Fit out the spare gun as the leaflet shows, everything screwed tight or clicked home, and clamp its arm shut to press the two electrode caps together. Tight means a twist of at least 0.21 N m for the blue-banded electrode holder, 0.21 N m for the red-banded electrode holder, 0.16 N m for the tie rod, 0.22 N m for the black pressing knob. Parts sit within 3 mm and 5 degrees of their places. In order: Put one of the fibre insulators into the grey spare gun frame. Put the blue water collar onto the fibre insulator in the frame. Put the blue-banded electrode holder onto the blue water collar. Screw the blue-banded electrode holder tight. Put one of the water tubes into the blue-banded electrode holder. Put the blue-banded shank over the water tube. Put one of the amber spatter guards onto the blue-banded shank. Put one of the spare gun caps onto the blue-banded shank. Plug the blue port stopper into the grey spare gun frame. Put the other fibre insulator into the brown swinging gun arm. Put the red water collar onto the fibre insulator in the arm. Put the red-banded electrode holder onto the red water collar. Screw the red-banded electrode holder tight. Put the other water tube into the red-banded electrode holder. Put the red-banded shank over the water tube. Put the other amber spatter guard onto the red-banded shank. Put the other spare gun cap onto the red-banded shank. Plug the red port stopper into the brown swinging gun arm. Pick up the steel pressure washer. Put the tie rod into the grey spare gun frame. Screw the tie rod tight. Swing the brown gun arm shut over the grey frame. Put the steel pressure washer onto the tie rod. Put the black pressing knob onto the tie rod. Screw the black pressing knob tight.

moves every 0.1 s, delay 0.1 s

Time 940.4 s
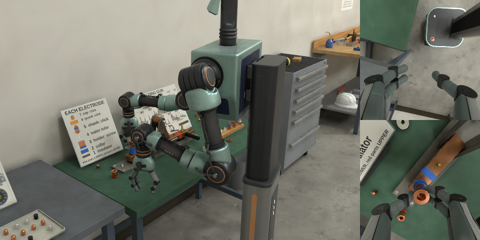C521 R437701703503600502599497490020t500481645i512519646m488517646e509632675 L464695580500600500589500454048t500533645i512468646m488468646e534656548

hold
R500499500t500518493i500483493m500486495
Rt500508497i500492497m500494498
Rt500499500i500501500m500501500
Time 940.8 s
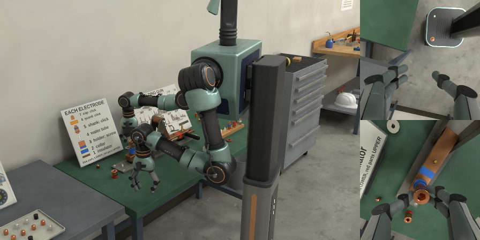C521 R437701703503600502599497487020t500482645i512519646m488518646e509632675 L464695580500600500589500454048t500533645i512468646m488468646e534656548

Rt500498500i500501500m500502500
Rt500497500i500502500m500502500
Rt500496500i500503500m500503500
R501499500500501500500t500494501i500505500m500506500
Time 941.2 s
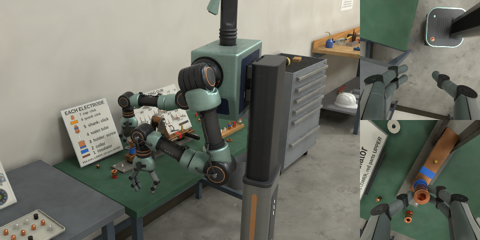C521 R436701703503600502599497487025t500479645i512522647m488521647e509632675 L464695580500600500589500454048t500533645i512468646m488468646e534656548

Ri500505500m500506500
R502499500i500503500m500504500
Rt500498500i500501500m500501500
R502499500500499500500
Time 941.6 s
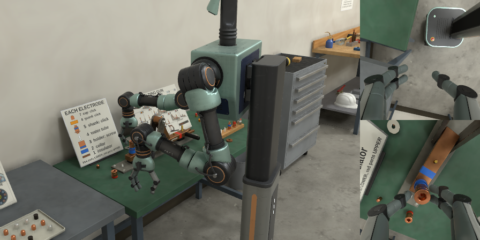C521 R436701703503600502599497486036t500474646i512527647m488526647e509632675 L464695580500600500589500454048t500533645i512468646m488468646e534656548

R502499499500483500500
R502499499500461501500
R503499498499447501500
R503499499499443501500
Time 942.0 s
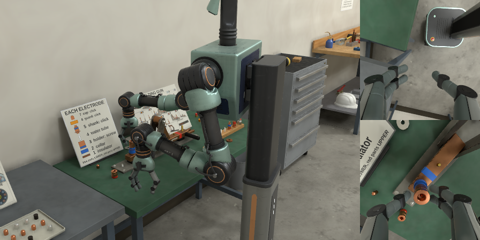C521 R437701703502600503597498523036t500473646i512527647m488526647e511634674 L464695580500600500589500454048t500533645i512468646m488468646e534656548

R502499500499442500500
R502499501499442500500
R502499501499443500500
R502499500499442500500
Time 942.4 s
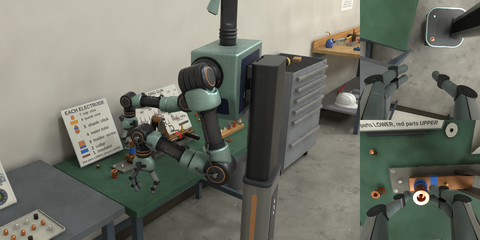C521 R437701703499600502549499587036t500473646i512527647m488526647e512636674 L464695580500600500589500454048t500533645i512468646m488468646e534656548

R501499500499441500500
R501499501499443500500
R501499501500444499500
R501499500500442499500
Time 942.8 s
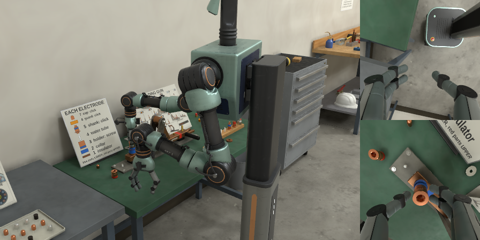C521 R437701704499600500468500595036t500473646i512527647m488526647e512635675 L464695580500600500589500454048t500533645i512468646m488468646e534656548

R501499499500441500500
R501498500500442500500
R501499500500442500500
R501498500500442500500
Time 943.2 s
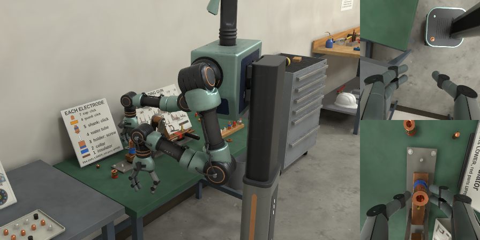C521 R437701704500600500407500538036t500473646i512527647m488526647e511635675 L464695580500600500589500454048t500533645i512468646m488468646e534656548

R501499500500443500500
R501499500500442500500
R501499500500442500500
R501499499500443500500
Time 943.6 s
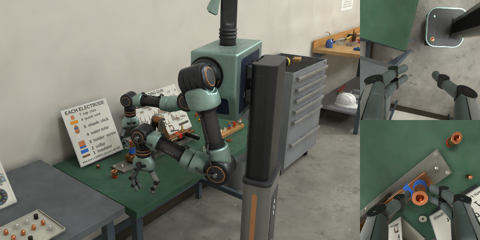C521 R437701704500600500410500456036t500473646i512527647m488526647e511635675 L464695580500600500589500454048t500533645i512468646m488468646e534656548

R501499499500443500500
R501499499500442500500
R501499500500442500500
R501499500500457500500
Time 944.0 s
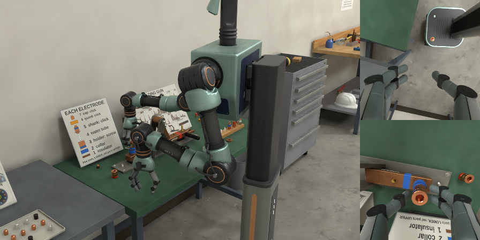C521 R437701704500600500473500404036t500473646i512527647m488526647e511635675 L464695580500600500589500454048t500533645i512468646m488468646e534656548

R501499500500480500500
hold
hold
Rt500501500i500498500m500499500
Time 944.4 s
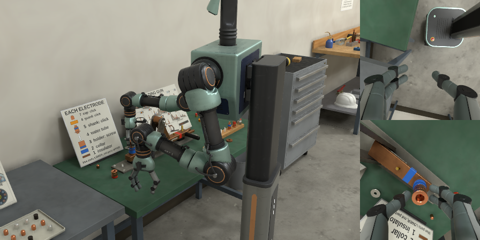C521 R437701704500600500500500400036t500473646i512527647m488526647e511635675 L464695580500600500589500454048t500533645i512468646m488468646e534656548

Rt500505500i500494500m500495500
hold
Rt500505500i500494500m500495500
Rt500505500i500494500m500495500
Rt500501500i500494500m500495500
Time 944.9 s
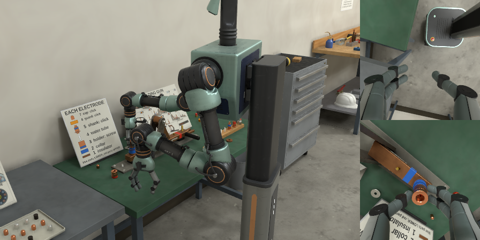C521 R437701704500600500500500400026t500477646i512520647m488521647e511635675 L464695580500600500589500454048t500533645i512468646m488468646e534656548

Ri500494500m500495500
Ri500499500m500494500
Ri500500499m500494500
Rt500506498i500494498m500497499
Rt500514495i500488496m500492496
Rt500514495m500492496
Rt500515495i500487496m500490496
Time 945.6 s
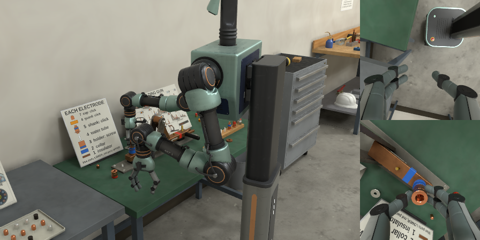C521 R437701704500600500500500400021t500479645i512517647m488516646e511635675 L464695580500600500589500454048t500533645i512468646m488468646e534656548

R502499500500514501500t500516494i500487495m500489496
R502499500500537500500
R501499500500553500500
R501499500500558500500t500517493i500485494m500488495
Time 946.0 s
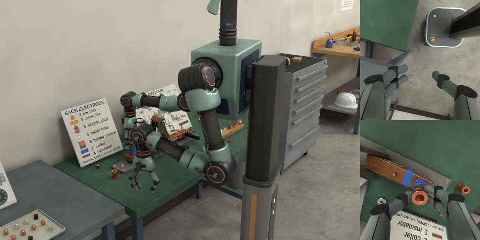C521 R437701704500600500456500410020t500479645i512517647m488515646e511635676 L464695580500600500589500454048t500533645i512468646m488468646e534656548

R502499499500557500500t500520491i500483493m500486494
R502499499500558500500t500521491i500482493m500485494
R501499499500559500500t500516494i500486495m500489496
R501498499500558500500t500518493i500484494m500487495
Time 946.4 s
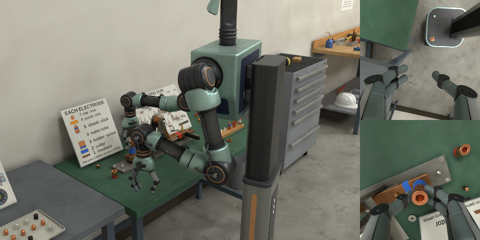C521 R437701704500600500404500472019t500479645i512517647m488515646e512635675 L464695580500600500589500454048t500533645i512468646m488468646e534656548

R501498499500558500500t500521491i500482493m500485494
R501499499500558500500
R501499499500557500500
R501498499500557500500
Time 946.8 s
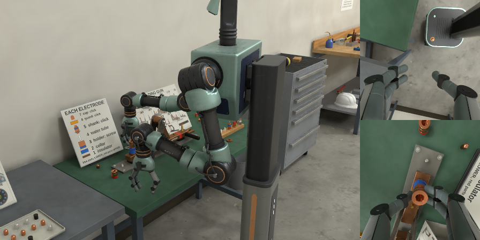C521 R437701704500600500415500552019t500479645i512517647m488515646e512635675 L464695580500600500589500454048t500533645i512468646m488468646e534656548

R501498499500559500500t500519493i500484494m500487495
R501499499500558500500t500521491i500482493m500485494
R500499499500559500500t500520492i500483493m500486494
R500498499500558500500t500521491i500482493m500485494
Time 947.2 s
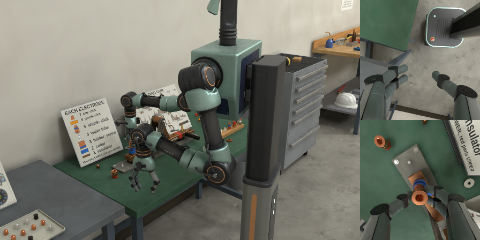C521 R437701704500600500483500598019t500479645i512517647m488515646e512635675 L464695580500600500589500454048t500533645i512468646m488468646e534656548

R500498499500558500500
R500499499500558500500
R500498499500558500500
R500498500500557500500
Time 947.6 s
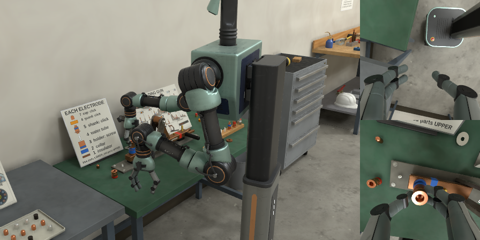C521 R437701704500600500563500578019t500479645i512517647m488515646e511635675 L464695580500600500589500454048t500533645i512468646m488468646e534656548

R500499500500557500500
R500498500500558500500
R501498500500557500500
R501499500500546500500
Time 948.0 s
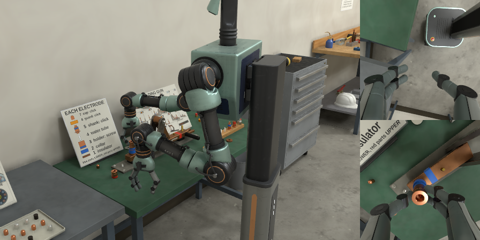C521 R437701703500600499600500506019t500479645i512517647m488515646e511635676 L464695580500600500589500454048t500533645i512468646m488468646e534656548

R501498500500523500500
R501498500t500518493i500484494m500487495
Rt500515495i500487495m500490496
hold
Rt500508498i500493498m500495498
Rt500501500i500499500m500499500
Rt500499500i500501500m500501500
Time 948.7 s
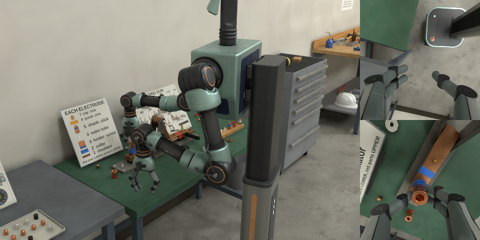C521 R437701704500600499599500486023t500477646i512518647m488517647e511635676 L464695580500600500589500454048t500533645i512468646m488468646e534656548

Rt500498500i500502500m500502500
Rt500497499i500503499m500503499
Rt500494499i500508499m500509499
Rt500494500m500509500
Rt500498500m500507500
Ri500502500
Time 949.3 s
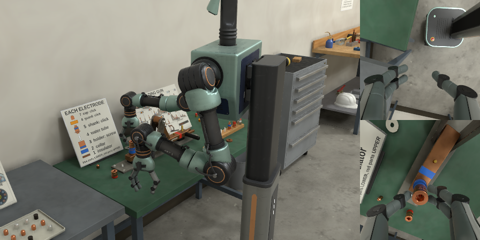C521 R437701704500600499599500486036t500472645i512525646m488525646e511635676 L464695580500600500589500454048t500533645i512468646m488468646e534656548

Rm500501500
R501499500500488500500
R501499500500466500500
R501499500500449501500
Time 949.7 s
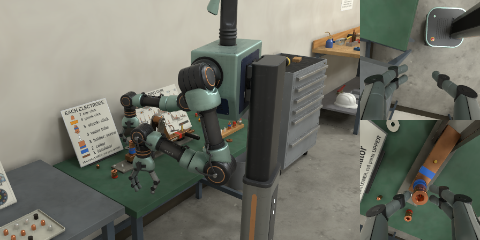C521 R437701704500600499600500498036t500473645i512526646m488526646e511634676 L464695580500600500589500454048t500533645i512468646m488468646e534656548

R501499499500443501500
R501499499500443500500
R501499499500443500500
R501499500500442501500
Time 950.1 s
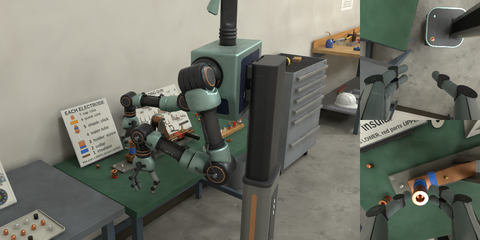C521 R437701704500600500569500572036t500473645i512526646m488526646e511634676 L464695580500600500589500454048t500533645i512468646m488468646e534656548

R501499500500443501500
R501499500500443500500
R501499500500443500500
R501499499500443500500
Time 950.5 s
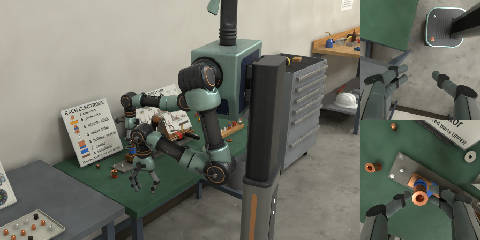C521 R437701704500600500492500600036t500473645i512526646m488526646e511634676 L464695580500600500589500454048t500533645i512468646m488468646e534656548

R502499499500444500500
R502499499500442500500
R501499500500443501500
R501499500500442501500
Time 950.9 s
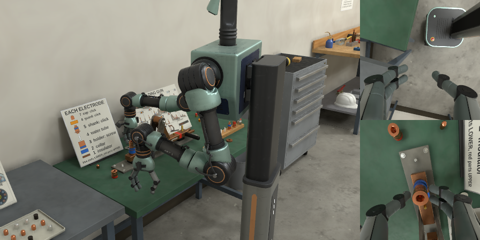C521 R437701704500600500421500561036t500473645i512526646m488526646e512635675 L464695580500600500589500454048t500533645i512468646m488468646e534656548

R501499500500443500500
R501498500500442500500
R501498500500442500500
R501499500500443500500
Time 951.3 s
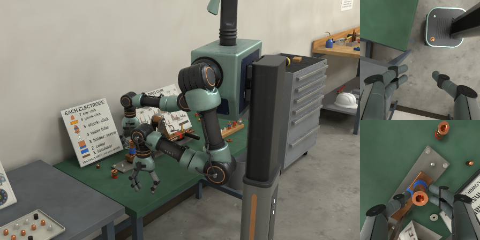C521 R437701704500600500401500483036t500473645i512526646m488526646e512635675 L464695580500600500589500454048t500533645i512468646m488468646e534656548

R501499500500443500500
R501499500500442500500
R501499499500443500500
R501499499500443500500
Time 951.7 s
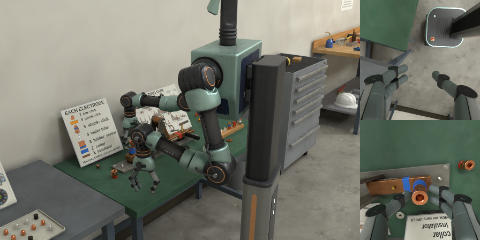C521 R437701704500600500447500415036t500473645i512526646m488526646e511635676 L464695580500600500589500454048t500533645i512468646m488468646e534656548

R501499500500453500500
R501499500500474500500
hold
hold
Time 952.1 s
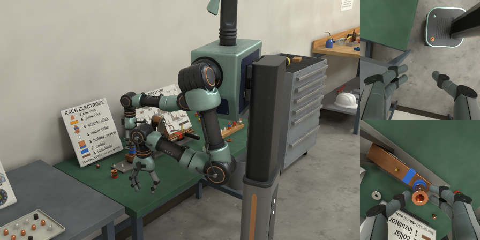C521 R437701704500600500498500400036t500473645i512526646m488526646e511634676 L464695580500600500589500454048t500533645i512468646m488468646e534656548

Rt500503500i500497500m500498500
Rt500504500i500496500m500496500
Rt500504500i500496500
Rt500504500i500496500m500496500
Rt500504500i500496500m500496500
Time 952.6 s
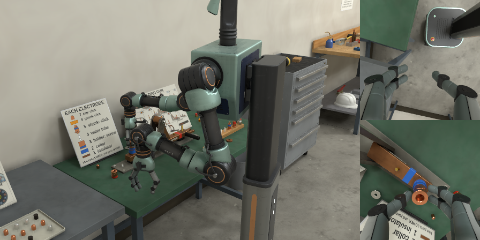C521 R437701704500600500498500400028t500477645i512522646m488523646e511634676 L464695580500600500589500454048t500533645i512468646m488468646e534656548

Rt500504500i500496500
Rt500499500i500496500m500496500
Ri500496500m500496500
Ri500501500
Ri500501500m500496501
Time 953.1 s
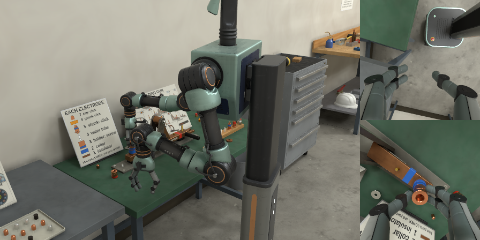C521 R437701704500600500497500400025t500477645i512519647m488517646e511634676 L464695580500600500589500454048t500533645i512468646m488468646e534656548

Rm500496500
Rm500499500
Rt500506498i500495498m500497498
Rt500510497i500492497m500493497
R502499500500503500500i500492498
R502499500500521500500t500509497m500493497
R502499500500542500500t500512496i500491498m500491497
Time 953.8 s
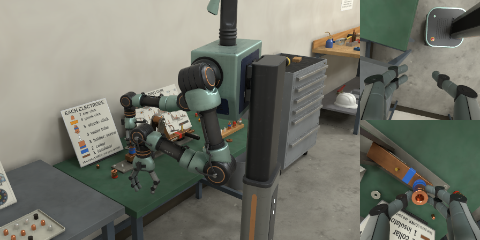C521 R437701704500600500493500400021t500479645i512518646m488516646e511635676 L464695580500600500589500454048t500533645i512468646m488468646e534656548

R502499500500554500500t500513495i500490496m500489496
R502499499500558500500t500514495i500489496
R501499499500559500500t500515494i500488495m500488495
R501499499500557500500t500518493i500486495m500486495
